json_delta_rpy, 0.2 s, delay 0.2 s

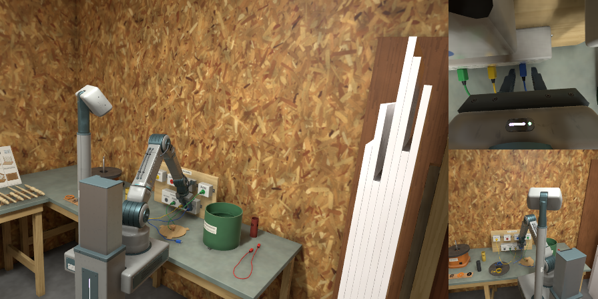R 650 24 78, 42 -9 -90, -20 -98 0, 34. Base. Camera -1052 -821 892, 91 34 -22, 37 -93 8

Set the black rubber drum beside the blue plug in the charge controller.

{"arm": {"position": {"x": -9.3, "y": 6.6, "z": 17.0}, "grip": 0.33}}
